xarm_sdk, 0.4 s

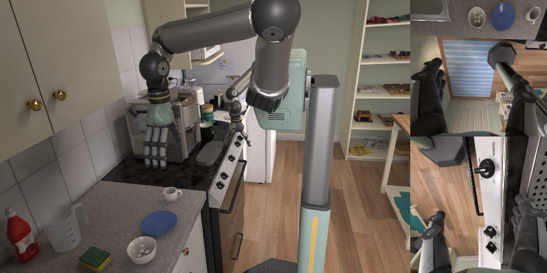R 329 -398 43, -1 -1 -100, 100 -1 -1, 126, tips 0 -76 145, 23 74 147, 0 74 146, -23 74 147. L 313 468 439, 0 0 -100, 0 -100 0, 126, tips 0 76 145, 23 -74 147, 0 -74 147, -23 -74 147. Base. Camera -53 1098 790, 33 -85 -41, -94 -33 -9
right.set_servo_cartesian([328.8, -398.4, 42.7, -179.2, 0.8, 89.3])
right.set_gripper_position(850)
right.move_thumb(0.0, -75.7, 145.0)
right.move_index(23.0, 74.4, 146.5)
right.move_middle(0.0, 73.8, 146.3)
right.move_ring(-23.0, 74.0, 146.5)
left.set_servo_cartesian([313.4, 467.9, 439.0, -179.9, 0.1, 0.0])
left.set_gripper_position(850)
left.move_thumb(0.0, 75.7, 144.9)
left.move_index(23.0, -74.1, 146.5)
left.move_middle(0.0, -74.1, 146.5)
left.move_ring(-23.0, -74.1, 146.5)
base.move(0.0, 0.0, 0.0)

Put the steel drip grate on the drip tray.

right.set_servo_cartesian([337.0, -398.1, 41.6, -179.2, 0.7, 89.3])
right.move_thumb(0.0, -75.0, 145.1)
right.move_index(23.0, 73.6, 146.3)
right.move_middle(0.0, 74.6, 146.6)
right.move_ring(-23.0, 73.9, 146.7)
left.set_servo_cartesian([314.2, 468.0, 438.7, -179.9, 0.2, 0.0])
